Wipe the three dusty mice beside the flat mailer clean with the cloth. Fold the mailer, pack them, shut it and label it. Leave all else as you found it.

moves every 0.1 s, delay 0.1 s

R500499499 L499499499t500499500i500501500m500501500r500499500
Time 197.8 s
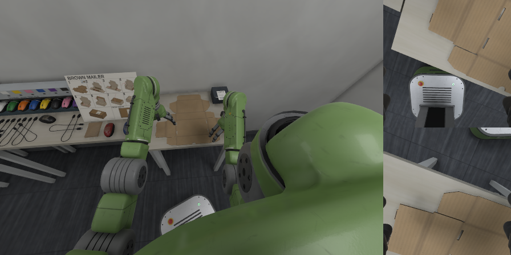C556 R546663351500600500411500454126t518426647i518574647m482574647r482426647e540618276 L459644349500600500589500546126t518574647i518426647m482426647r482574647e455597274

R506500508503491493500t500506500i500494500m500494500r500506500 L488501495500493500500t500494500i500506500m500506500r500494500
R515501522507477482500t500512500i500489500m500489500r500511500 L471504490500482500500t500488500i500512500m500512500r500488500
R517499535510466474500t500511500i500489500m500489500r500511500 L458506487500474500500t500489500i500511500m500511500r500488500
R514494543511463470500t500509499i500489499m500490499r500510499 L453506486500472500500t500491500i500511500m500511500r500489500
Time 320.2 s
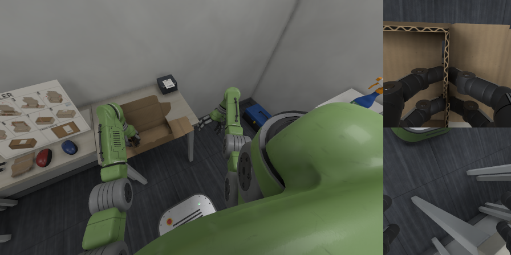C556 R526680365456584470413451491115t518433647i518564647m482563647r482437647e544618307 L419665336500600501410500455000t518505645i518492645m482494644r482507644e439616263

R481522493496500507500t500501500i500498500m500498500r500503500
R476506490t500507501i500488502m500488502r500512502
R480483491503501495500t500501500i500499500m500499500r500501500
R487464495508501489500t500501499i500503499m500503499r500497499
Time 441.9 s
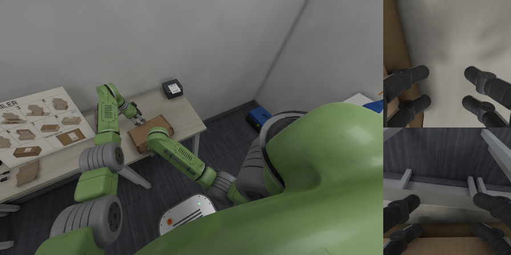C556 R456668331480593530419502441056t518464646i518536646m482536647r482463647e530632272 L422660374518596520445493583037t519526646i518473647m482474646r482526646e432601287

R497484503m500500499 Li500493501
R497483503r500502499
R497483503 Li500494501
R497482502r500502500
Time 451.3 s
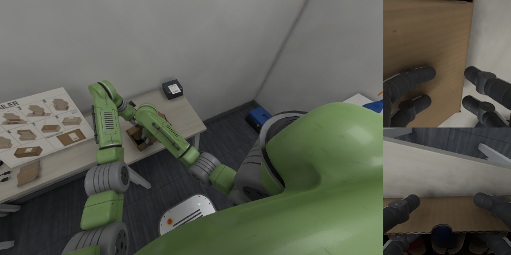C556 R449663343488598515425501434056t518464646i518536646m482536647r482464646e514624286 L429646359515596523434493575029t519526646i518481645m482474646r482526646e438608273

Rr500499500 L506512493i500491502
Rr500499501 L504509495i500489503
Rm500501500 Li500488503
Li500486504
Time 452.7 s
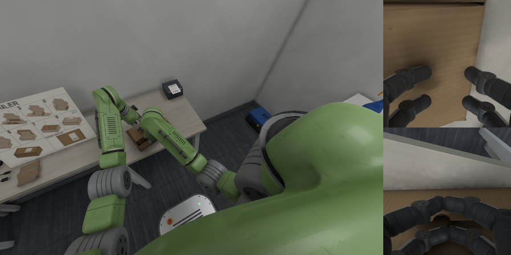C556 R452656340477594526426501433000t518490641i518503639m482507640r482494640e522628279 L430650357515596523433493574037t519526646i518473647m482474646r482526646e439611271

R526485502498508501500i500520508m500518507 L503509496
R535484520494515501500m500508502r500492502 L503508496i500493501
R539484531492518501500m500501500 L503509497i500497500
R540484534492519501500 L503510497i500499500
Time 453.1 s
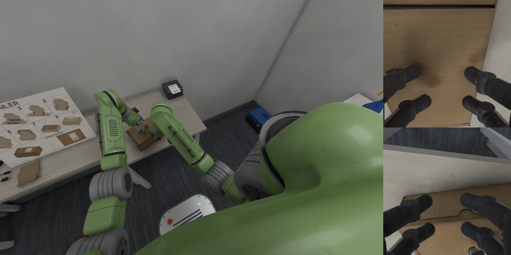C556 R465650346480595524416496446030t518477646i518522647m482523647r482477646e525624280 L431653356515596523433493574045t519526646i518464648m482474646r482526646e439613270

R538485536493520503500e501490520 L502510498i500501500
R535487537495521506500 L502510498i500502500
R526492539497522512500 L502511498i500504500
R516497541501523518500 L501512499i500504501
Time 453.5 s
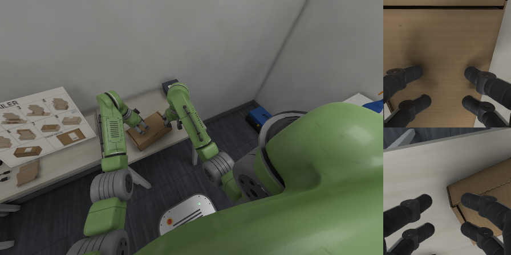C556 R478644361477595522405483474030t518477646i518523647m482523647r482477646e526620288 L432654356516596522433493574042t519526646i518468646m482474646r482526646e439614270

R508503540503523521500 L500512500i500505501
R504505539505522522500 L499512500i500505502
R501506538506521522500 Li500506502
R501506537507521522500 L499510501501500501500i500507502
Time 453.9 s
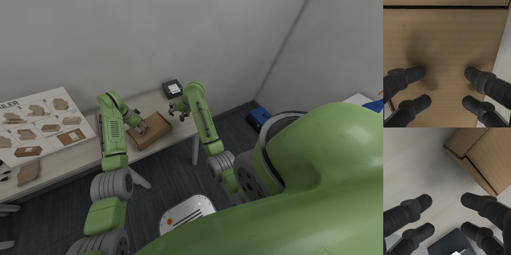C556 R480645378459584537411455502030t518477646i518523647m482523647r482477646e530625290 L432654356516596522433494574040t519526646i518469646m482474646r482526646e439613271

R500506537507521523500 L496499503i500507502
R500506538507522523500 L492488505i500508502
R499506537507522523500 L482480502499500503500i500508501
R500505535507522523500 L473477492495500504500i500502499
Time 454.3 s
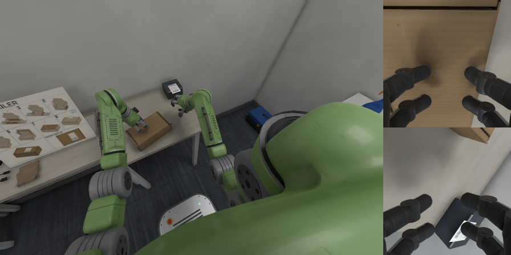C556 R481648393449565556433429522030t518477646i518523647m482523647r482477646e533631287 L429650356514597520433494574033t519526646i518476648m482474646r482526646e438610271

R500504533507521523500 L464482482492500506500i500499498
R500504534507521523500 L459487476490500507500
R499505535507522522500 L456490475488500508500i500498499
R499506533506520521500 L459491477488499508500i500498500
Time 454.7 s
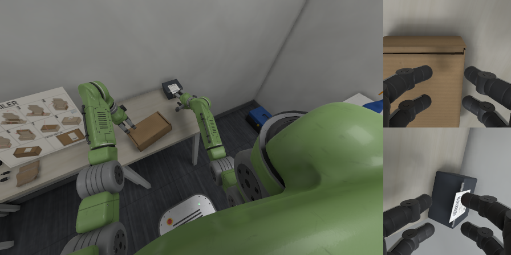C556 R481649410452544576467411531030t518477646i518523647m482523647r482477646e532634289 L412645348505600507433498575034t519526646i518476646m482474646r482526646e433602273

R498504520504513514500 L473495485
R498501506 L490498493497500503500
L499499497
hold
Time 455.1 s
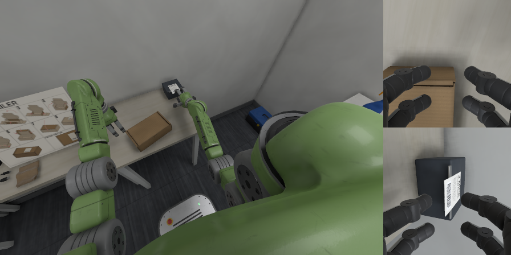C556 R481650415456536582482407531030t518477646i518523647m482523647r482477646e532634289 L406644344500600500433500574035t519526646i518475646m482474646r482526646e432599273

L500499499500500500500
L500500499
R499500500
R499500499 L500501499
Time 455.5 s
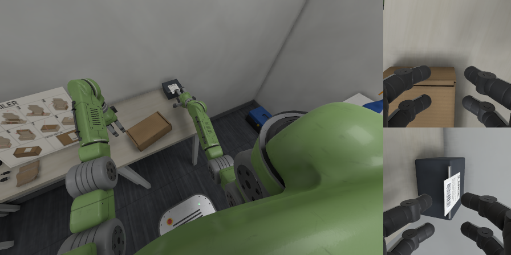C556 R481650415456536583482407531030t518477646i518523647m482523647r482477646e532635290 L405643344500600500433500574035t519526646i518475646m482474646r482526646e432599273

L500500499
hold
R500499499
hold
R497501505501501500500t500504500i500495500m500495500r500505500
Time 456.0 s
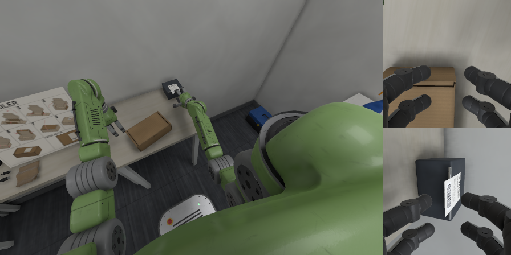C556 R481650415456535583482407531030t518477646i518523647m482523647r482477646e532635290 L405644344500600500433500574035t519526646i518475646m482474646r482526646e432599273

R494505514501502501500
R491507520t500504500i500495500m500495500
R491507519500501501500t500504500i500495500m500495500r500505500
R492505516500501501500t500504500i500495500m500495500r500505500
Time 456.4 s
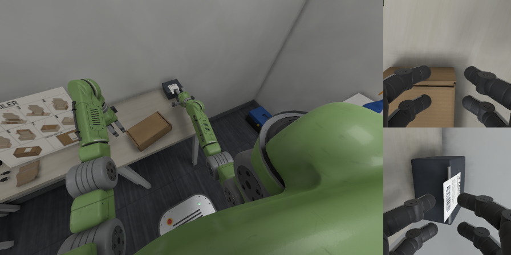C556 R478652421457534584484406530021t518481646i518518647m482518647r482482646e529633296 L405644344500600500433500574035t519526646i518475646m482474646r482526646e432599273

R493505512t500504500i500495500m500495500
R494504511t500504500i500494500m500495500r500505500
R495504511t500504500i500494500m500495500r500505500
R496502509t500504500i500494500m500495500r500505500
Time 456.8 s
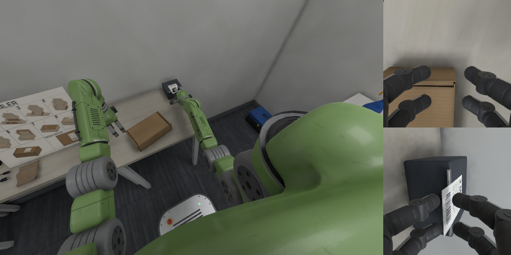C556 R475654427458534584485406530010t518486646i518512647m482512647r482487647e527631302 L405644344500600500433500574035t519526646i518475646m482474646r482526646e432599273

Rt500504500i500494500m500495500r500505500
Rt500504500i500495500m500495500r500505500
Rt500504500m500495500r500505500
Rt500505500i500499499m500499499
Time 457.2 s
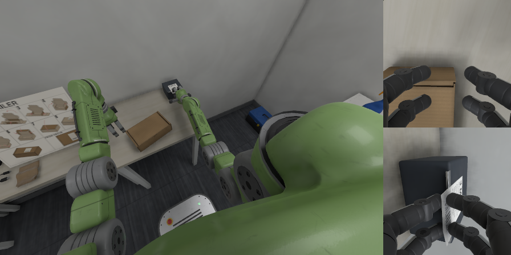C556 R474655429458534584485406530000t518491647i518507648m482508647r482492647e526631303 L405644344500600500433500574035t519526646i518475646m482474646r482526646e432599273

R500500499t500501500i500496499m500497499r500503499
R501497498t500508496i500484492m500485493r500514493
R502492495t500515491i500472484m500473485r500525485
R505486489t500521487i500467478m500468479r500532479
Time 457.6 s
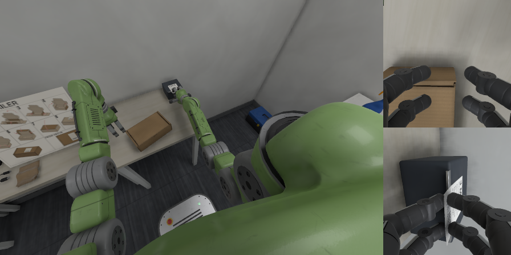C556 R474654428458534584485406530000t518493647i518506647m482506647r482493647e527631302 L405644344500600500433500574035t519526646i518475646m482474646r482526646e432599273

R508480483m500469480
R509476480i500469480r500530481
R509474477
R501477470499498500500
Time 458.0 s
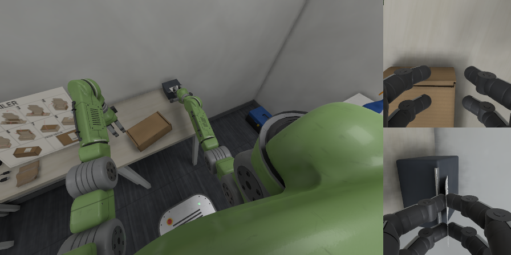C556 R477647422458534584485406530000t518494645i518505646m482505646r482495646e529632295 L405644344500600500433500574035t519526646i518475646m482474646r482526646e432599273

R488485460498496499500
R476493453497494497500t501519489
R470497451496493497500
R468498451496493497500
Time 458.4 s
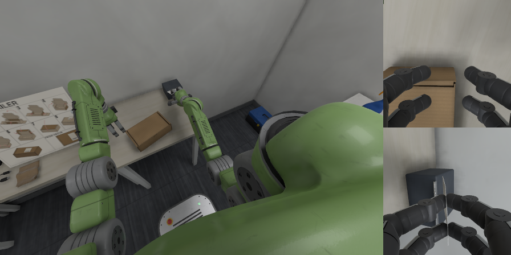C556 R472641405454538580480408533000t518494645i518505646m482505646r482495646e531633284 L405644344500600500433500574035t519526646i518475646m482474646r482526646e432599273

R468499450496493497500
R469499449496493497500
R472500448496493498500
R473501447495493498500
